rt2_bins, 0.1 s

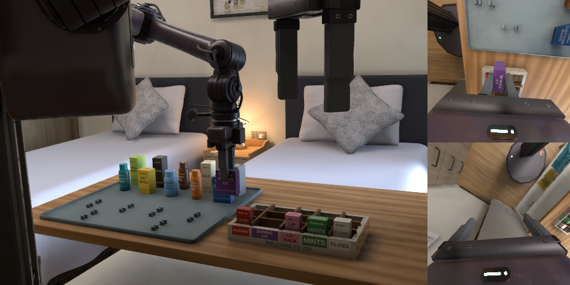R 290 -384 404, 0 0 -100, 0 100 0, 110. L 359 295 149, 0 0 -100, 62 78 0, 23. Base. Camera 105 -828 448, 19 96 -19, 98 -20 -4

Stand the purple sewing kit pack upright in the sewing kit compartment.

0 128 128 128 128 128 128 0 139 114 130 128 128 128 208 128 128 128
